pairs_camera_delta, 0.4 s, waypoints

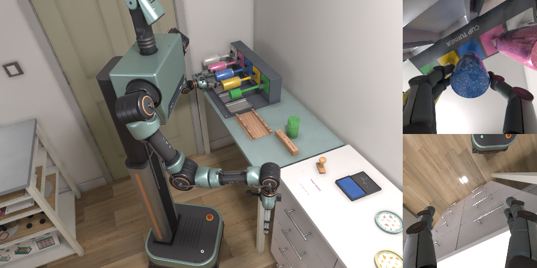R 260 317 1180, 10 74 66, 21 -67 71, 126, tips 0 -75 146, 12 74 147, -12 74 147. L 112 -372 1937, 94 -30 15, -34 -89 29, 53, tips 0 37 145, 12 -34 146, -12 -33 146. Base. Camera 1976, -10 -74 -66

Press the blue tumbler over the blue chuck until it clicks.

R: position x=+1 y=+0 z=+1 thumb thumb_x=+0 thumb_y=+0 thumb_z=+0 index index_x=+0 index_y=+0 index_z=+0 middle middle_x=+0 middle_y=+0 middle_z=+0 | L: position x=+0 y=+1 z=+0 rotation rx=-0.4 ry=+0.0 rz=-0.1 grip=+7 thumb thumb_x=+0 thumb_y=+4 thumb_z=+0 index index_x=+0 index_y=-4 index_z=+0 middle middle_x=+0 middle_y=-4 middle_z=+0 | base forward=+0 left=+0 turn_left=+0.0
